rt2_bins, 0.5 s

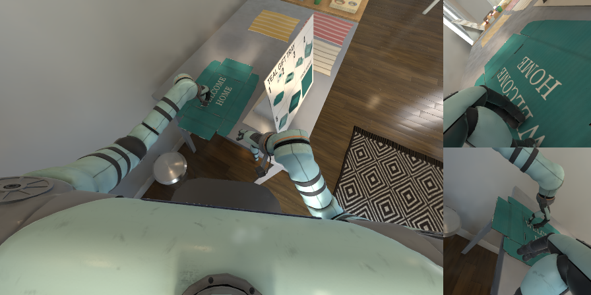R 300 -62 913, 0 0 -100, 75 66 0, 81, tips 13 -10 103, 18 89 104, 3 90 105. L 574 138 815, 1 0 -100, -95 32 -1, 24, tips 13 -22 104, 18 -59 105, 4 -60 105. Base. Head 6 63. Camera 91 6 1400, 38 5 -92, 10 -100 -1

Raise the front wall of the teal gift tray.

0 128 128 128 128 128 128 0 128 128 128 128 128 128 128 128 128 109 140 127 128 128 128 153 127 136 130 128 121 129 128 125 129 128 128 128 128 128
